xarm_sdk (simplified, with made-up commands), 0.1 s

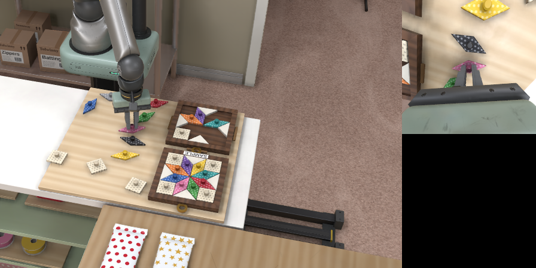R 422 252 40, 1 0 -100, 41 -91 0, 13. Camera 1719 621 1265, -73 -8 -68, -17 98 7
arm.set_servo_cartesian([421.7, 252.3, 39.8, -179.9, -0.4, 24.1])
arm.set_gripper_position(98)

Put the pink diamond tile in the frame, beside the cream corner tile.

arm.set_servo_cartesian([421.3, 255.3, 57.8, -179.9, -0.4, 27.1])
arm.set_gripper_position(0)
